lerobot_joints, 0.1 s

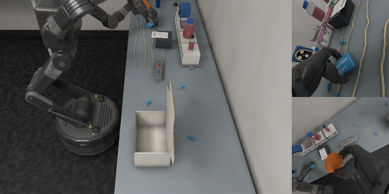R joints 143 32 -118 103 125 -56 126, 456 -20 392, 0 82 -58, 56 -48 -68, 43, tips 14 18 124, 24 81 126, 5 71 124, -10 43 56, -22 42 51. L joints 40 14 40 74 22 -94 -86, 534 474 21, 18 19 -97, -72 69 0, 71, tips 15 -4 124, 24 -90 125, 6 -89 125, -10 -40 66, -21 -39 60. Torso joints 287. Base. Camera 476 -1303 1018, 1 69 -72, 100 0 0
{"right_j1.pos": 143.5, "right_j2.pos": 32.4, "right_j3.pos": -118.4, "right_j4.pos": 103.1, "right_j5.pos": 124.7, "right_j6.pos": -55.9, "right_j7.pos": 125.6, "right_grip.pos": 45, "right_thumb_x.pos": 14.4, "right_thumb_y.pos": 17.8, "right_thumb_z.pos": 124.3, "right_index_x.pos": 23.5, "right_index_y.pos": 80.9, "right_index_z.pos": 125.8, "right_middle_x.pos": 5.2, "right_middle_y.pos": 70.8, "right_middle_z.pos": 124.4, "right_ring_x.pos": -9.9, "right_ring_y.pos": 43.3, "right_ring_z.pos": 55.7, "right_little_x.pos": -21.9, "right_little_y.pos": 42.0, "right_little_z.pos": 50.9, "left_j1.pos": 39.9, "left_j2.pos": 14.5, "left_j3.pos": 40.0, "left_j4.pos": 73.9, "left_j5.pos": 22.3, "left_j6.pos": -94.3, "left_j7.pos": -86.0, "left_grip.pos": 74, "left_thumb_x.pos": 14.9, "left_thumb_y.pos": -4.0, "left_thumb_z.pos": 124.3, "left_index_x.pos": 23.7, "left_index_y.pos": -90.5, "left_index_z.pos": 125.5, "left_middle_x.pos": 6.1, "left_middle_y.pos": -89.3, "left_middle_z.pos": 125.2, "left_ring_x.pos": -10.0, "left_ring_y.pos": -39.8, "left_ring_z.pos": 66.1, "left_little_x.pos": -20.9, "left_little_y.pos": -38.7, "left_little_z.pos": 59.8, "t1.pos": 286.5, "forward.pos": 0.0, "left.pos": 0.0, "turn_left.pos": 0.0}

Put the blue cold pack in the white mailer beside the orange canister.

{"right_j1.pos": 143.5, "right_j2.pos": 32.4, "right_j3.pos": -118.4, "right_j4.pos": 103.1, "right_j5.pos": 124.7, "right_j6.pos": -55.9, "right_j7.pos": 125.6, "right_grip.pos": 30, "right_thumb_x.pos": 17.2, "right_thumb_y.pos": 37.6, "right_thumb_z.pos": 120.4, "right_index_x.pos": 21.6, "right_index_y.pos": 63.8, "right_index_z.pos": 123.0, "right_middle_x.pos": 5.5, "right_middle_y.pos": 66.5, "right_middle_z.pos": 123.2, "right_ring_x.pos": -9.9, "right_ring_y.pos": 42.8, "right_ring_z.pos": 55.7, "right_little_x.pos": -21.3, "right_little_y.pos": 41.1, "right_little_z.pos": 51.7, "left_j1.pos": 39.7, "left_j2.pos": 14.5, "left_j3.pos": 40.0, "left_j4.pos": 73.6, "left_j5.pos": 22.4, "left_j6.pos": -93.8, "left_j7.pos": -86.3, "left_grip.pos": 65, "left_thumb_x.pos": 14.9, "left_thumb_y.pos": -8.8, "left_thumb_z.pos": 124.3, "left_index_x.pos": 23.7, "left_index_y.pos": -86.1, "left_index_z.pos": 125.5, "left_middle_x.pos": 6.1, "left_middle_y.pos": -84.5, "left_middle_z.pos": 125.2, "left_ring_x.pos": -10.1, "left_ring_y.pos": -39.9, "left_ring_z.pos": 66.1, "left_little_x.pos": -20.6, "left_little_y.pos": -38.6, "left_little_z.pos": 59.8, "t1.pos": 286.6, "forward.pos": 0.0, "left.pos": 0.0, "turn_left.pos": 0.0}
